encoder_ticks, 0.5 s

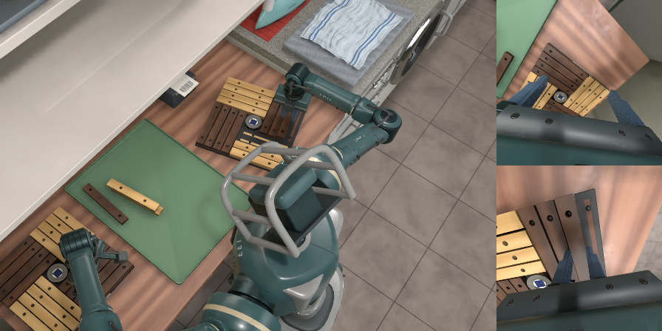R joints 107 121 -107 113 -99 91 79, 208 -563 892, 0 0 -100, -100 -6 0, 25. L joints -35 141 39 105 -53 74 -125, 433 234 1058, 0 1 -100, -22 97 1, 110. Torso joints 371. Base. Camera -28 534 2399, 16 -49 -86, -91 -41 6
3261,3429,831,3329,922,3081,2946,25,1645,3647,2497,3248,1440,2889,627,110,371,0,0,2048

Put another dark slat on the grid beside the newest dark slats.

3258,3429,824,3327,920,3071,2940,0,1645,3647,2497,3248,1440,2889,627,110,371,0,0,2048
